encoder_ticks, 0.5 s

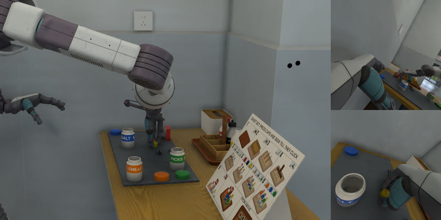R joints 80 56 -97 103 45 -35 41, 668 -215 30, -1 1 -100, 89 46 -1, 24, tips 22 35 153, 34 78 155, 9 80 155. L joints -27 30 -5 134 82 -10 -2, 372 115 137, 35 -85 -38, -92 -25 -29, 119, tips 21 14 152, 30 -130 154, 6 -130 154. Torso joints 532. Base. Camera -662 -1641 672, 68 69 -25, 72 -70 2
2962,2680,944,3215,2556,1646,2515,24,22,35,153,34,78,155,9,80,155,1742,2393,1992,3568,2978,1939,2029,119,21,14,152,30,-130,154,6,-130,154,532,0,0,2048

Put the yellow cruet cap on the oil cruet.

3031,2773,928,3239,2647,1680,2436,8,22,48,149,33,71,153,9,73,152,1743,2389,1996,3571,2969,1934,2036,119,21,14,152,30,-130,154,6,-130,154,531,0,0,2048
